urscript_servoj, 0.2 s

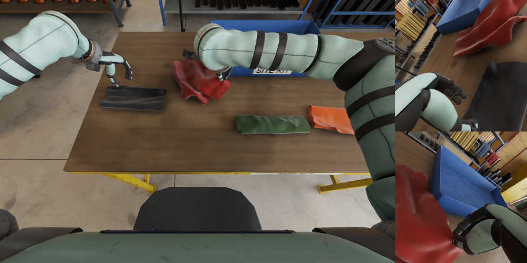R joints 88 38 -73 100 98 -130 160, 537 -81 95, 3 0 -100, 81 -59 2, 0, tips 13 39 103, 17 50 105, 4 51 104. L joints 57 69 -41 102 101 -80 35, 533 261 89, -14 3 -99, -86 50 14, 36, tips 12 -14 104, 18 -63 105, 3 -63 105. Torso joints 234. Base. Head 0 55. Camera 134 1 478, 45 0 -89, 0 -100 0
servoj([1.5297, 0.6582, -1.2768, 1.7476, 1.7034, -2.2659, 2.7932]) # right
rq_move(255) # right
set_thumb([0.013, 0.039, 0.103]) # right
set_index([0.017, 0.050, 0.105]) # right
set_middle([0.004, 0.051, 0.104]) # right
servoj([0.9909, 1.2004, -0.7210, 1.7741, 1.7573, -1.4020, 0.6151]) # left
rq_move(140) # left
set_thumb([0.012, -0.014, 0.104]) # left
set_index([0.018, -0.063, 0.105]) # left
set_middle([0.003, -0.063, 0.105]) # left
set_torso([0.234])
set_base([0.000, 0.000, 0.0000])
set_head([0.0001, 0.9593])

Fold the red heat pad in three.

servoj([1.5543, 0.6773, -1.2996, 1.8202, 1.7644, -2.2841, 2.8627]) # right
set_thumb([0.014, 0.046, 0.100]) # right
set_index([0.018, 0.046, 0.103]) # right
set_middle([0.004, 0.049, 0.103]) # right
servoj([1.0278, 1.1619, -0.7188, 1.7557, 1.7917, -1.4188, 0.5491]) # left
rq_move(141) # left
set_thumb([0.012, -0.015, 0.104]) # left
set_base([0.000, 0.000, 0.0001])
